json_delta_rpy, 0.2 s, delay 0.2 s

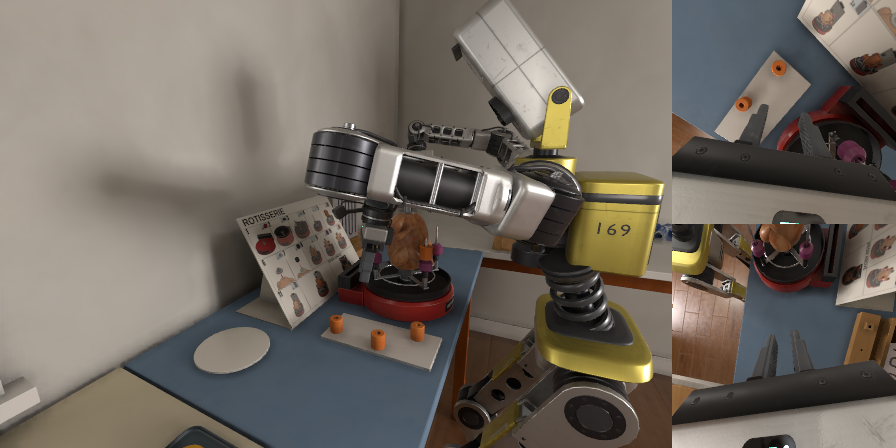R 396 -331 290, -18 46 -87, 93 37 0, 20. L 367 151 147, 18 10 -98, 48 -88 0, 44. Base. Camera 63 768 435, 51 -83 -24, -86 -51 -3

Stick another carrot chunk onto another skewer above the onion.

{"left": {"position": {"x": 16.6, "y": 17.2, "z": -23.5}, "rotation": {"roll": -0.1, "pitch": 0.4, "yaw": 8.0}}}
